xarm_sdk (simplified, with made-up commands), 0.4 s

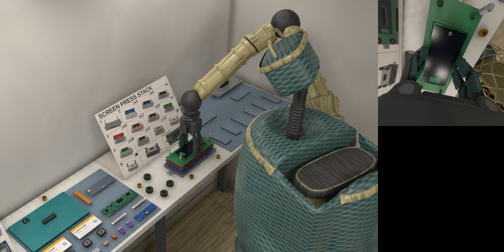R 577 37 73, 0 0 -100, -95 -31 0, 68. Base. Camera -717 855 1306, 68 -43 -59, -52 -85 1
arm.set_servo_cartesian([577.0, 36.8, 73.3, 179.9, 0.3, -72.0])
arm.set_gripper_position(514)
base.move(0.0, 0.0, 0.0)

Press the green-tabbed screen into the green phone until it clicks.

arm.set_servo_cartesian([577.4, 36.4, 78.7, 179.9, 0.3, -72.0])
